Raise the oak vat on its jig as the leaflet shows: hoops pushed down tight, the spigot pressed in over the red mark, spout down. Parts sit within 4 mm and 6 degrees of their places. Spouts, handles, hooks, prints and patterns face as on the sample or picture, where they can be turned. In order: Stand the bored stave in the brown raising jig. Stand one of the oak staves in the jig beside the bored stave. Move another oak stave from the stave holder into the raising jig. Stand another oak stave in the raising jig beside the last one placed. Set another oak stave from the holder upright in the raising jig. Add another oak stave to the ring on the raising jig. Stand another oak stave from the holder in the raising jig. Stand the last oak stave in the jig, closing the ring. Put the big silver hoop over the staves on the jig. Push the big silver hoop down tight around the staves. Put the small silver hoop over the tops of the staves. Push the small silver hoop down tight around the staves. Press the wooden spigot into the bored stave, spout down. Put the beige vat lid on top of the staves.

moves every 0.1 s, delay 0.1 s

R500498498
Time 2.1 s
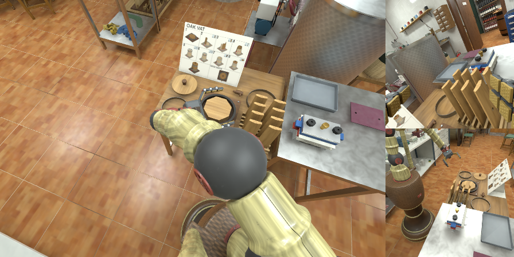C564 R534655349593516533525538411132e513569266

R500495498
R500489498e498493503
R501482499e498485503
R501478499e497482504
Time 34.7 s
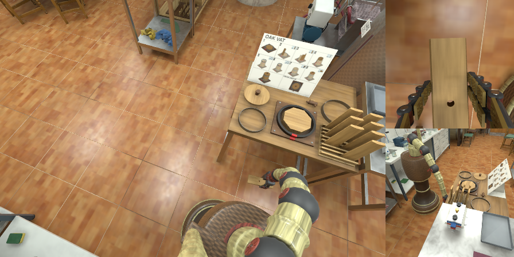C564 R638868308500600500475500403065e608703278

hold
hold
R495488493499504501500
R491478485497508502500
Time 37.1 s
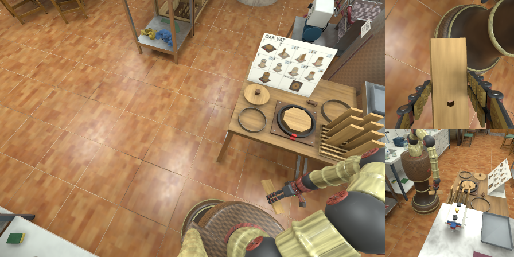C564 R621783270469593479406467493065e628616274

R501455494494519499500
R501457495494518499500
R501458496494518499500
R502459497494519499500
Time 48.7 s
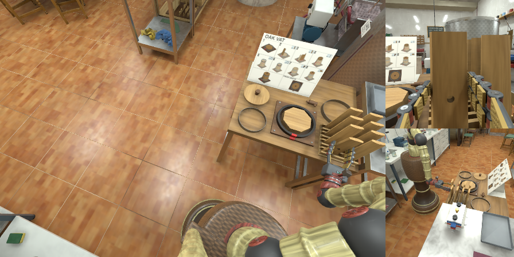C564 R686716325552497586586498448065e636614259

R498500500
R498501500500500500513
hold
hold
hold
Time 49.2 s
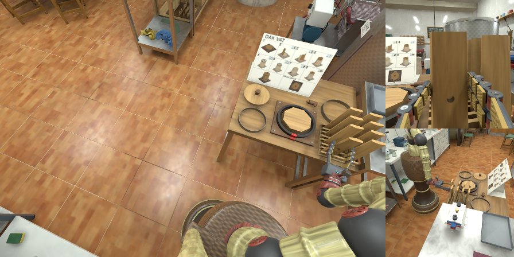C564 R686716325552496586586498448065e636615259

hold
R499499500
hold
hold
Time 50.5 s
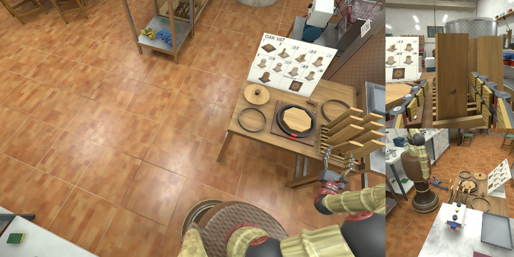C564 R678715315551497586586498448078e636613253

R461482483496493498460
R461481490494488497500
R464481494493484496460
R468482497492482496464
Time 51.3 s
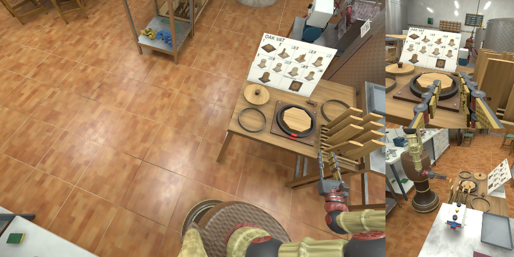C564 R650702310516514598597482486031e630589239

R469482497490482496500
R469482497491481496500
R469483497491481495500
R470483497490482495500
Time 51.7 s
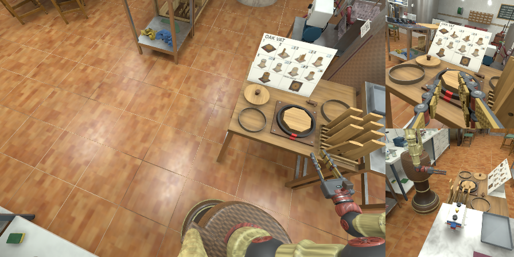C564 R638695308493526596596476514031e623574237

R470483497490482496500
R469483496491482496500
R470483496491482496500
R470483496490482496500
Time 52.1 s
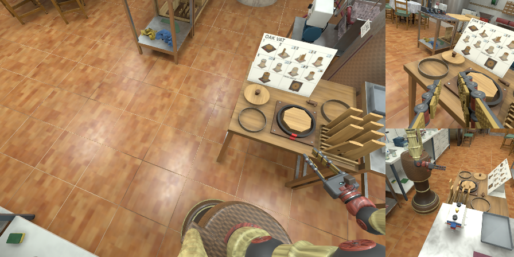C564 R626689307472540587588475540031e614562237

R470482497490482496500
R469483496491482496500
R470483496491482495500
R470483496491482496500
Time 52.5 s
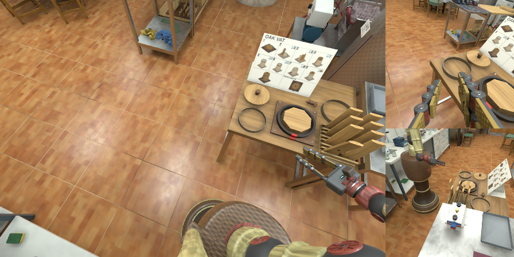C564 R613683305455553572574477563031e603551240

R471482496490482496500
R470483496490482496500
R471482497491482496500e477481510
R471483497491483496500
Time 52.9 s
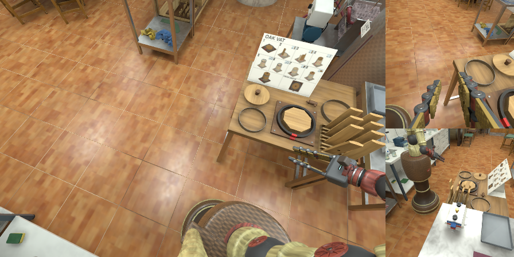C564 R601677304443564551554483582031e591543242

R474484497492484496500
R478488496493487497500
R484489497495490498500
R491493498
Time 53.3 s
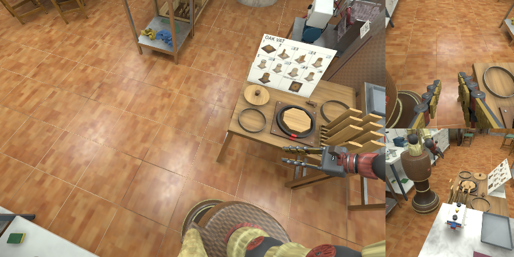C564 R593672302438571533537490592031e583539244

hold
hold
hold
hold
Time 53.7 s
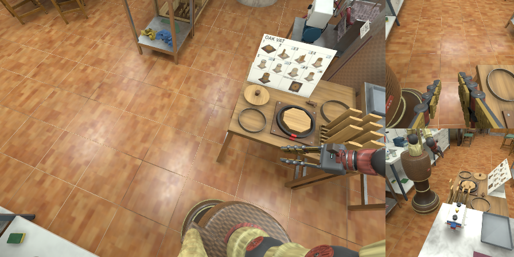C564 R592672302438572532536490593031e582539244

hold
R500499499
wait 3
B501499500
B505495500
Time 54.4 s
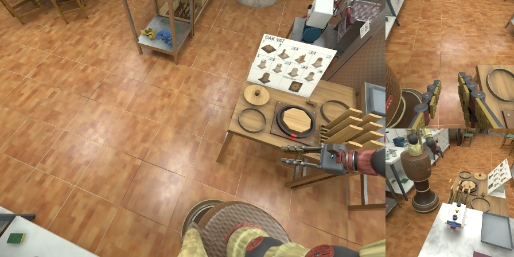C564 R592672302438571532536490593031e583539244

B511489500
B517483500
B522477500
B527472500
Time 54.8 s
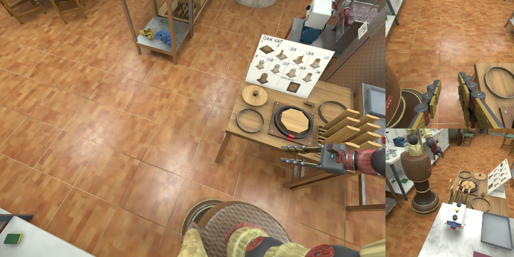C564 R593672303438572532536490593031e587539245

B532467500
B536464499
B540460499
B542458500
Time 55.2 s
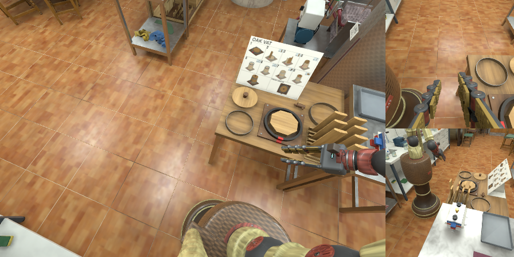C564 R592672303438572532536490593031e587539245

B543456500
B544455500
B544455499
B544456500
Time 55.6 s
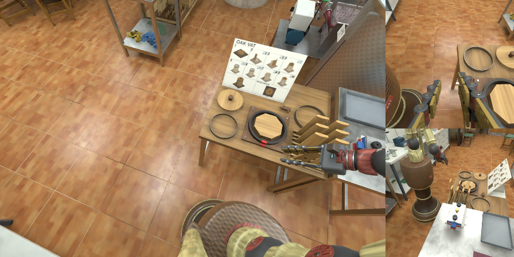C564 R592672302438571532536490593031e586539245

B542458500
R499499499 B539460500
B536464499
B532468499
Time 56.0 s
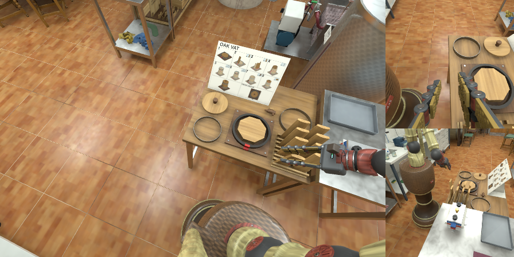C564 R592672302438571532536490593031e585539244

B528472500
B522477500
B517483500
B511489500
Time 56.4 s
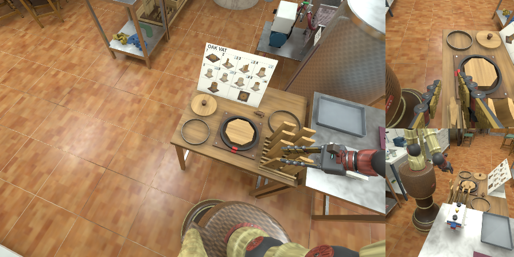C564 R591672302437571532536490593031e582539244

B505494500
hold
hold
hold
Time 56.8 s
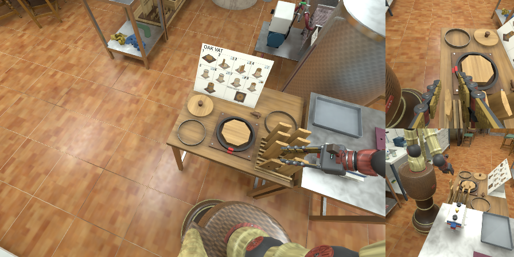C564 R592672302438571532536490593031e582539244

hold
R500511500
R499522500
R498527500
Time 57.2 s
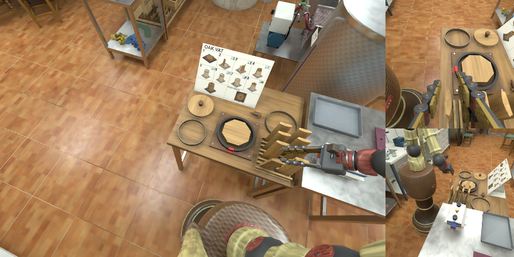C564 R592675302438571532536490593031e586541247

R498523500
R499513499
R498504498
hold
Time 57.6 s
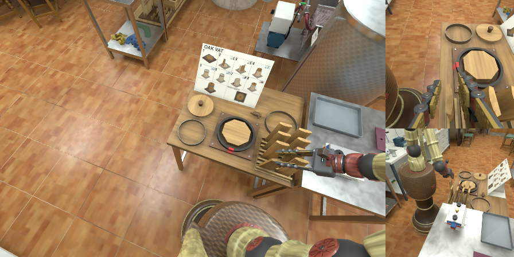C564 R591684302437571532536490593031e590545249

hold
R500502499500499500500
R500507500
R500513500
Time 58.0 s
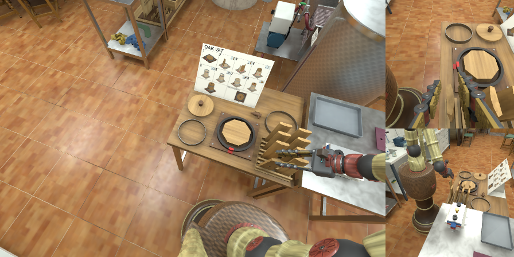C564 R592685302437571531535490593031e591546250

R500517501
R500521501
R500522501
R500519501
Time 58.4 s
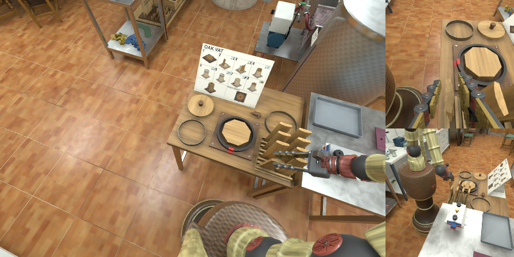C564 R592693303437571531535491593031e597551254

R500514501
R499507500
hold
hold
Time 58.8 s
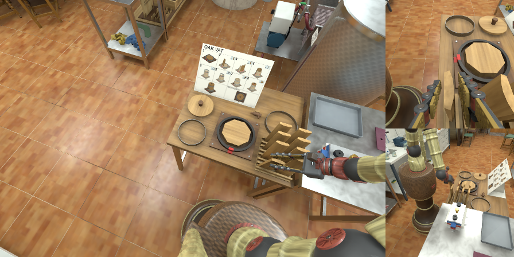C564 R592698303437571531535490593031e599554256

R499499499500500499469
R500499499
R500499499500500500500
R500498499
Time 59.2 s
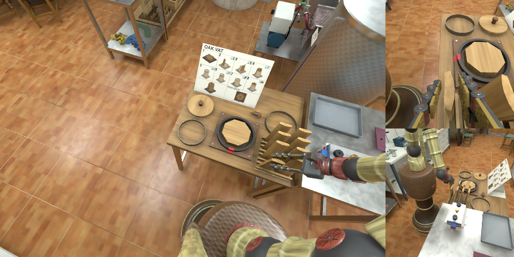C564 R592698303438572531535490593031e599554256

hold
hold
hold
hold
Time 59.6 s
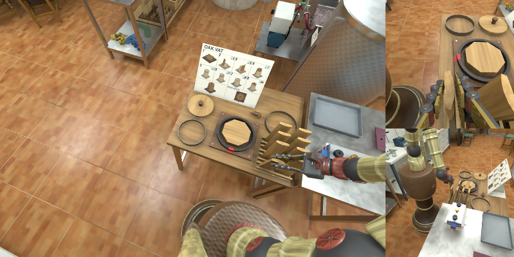C564 R592698303437572531535490593015e599554256

hold
hold
hold
hold
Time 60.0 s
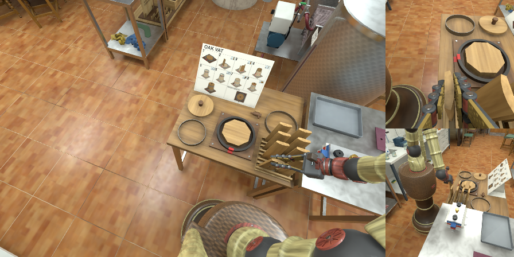C564 R592698303437572531534490593014e599554256

hold
hold
R499486499
R498474499499502500500
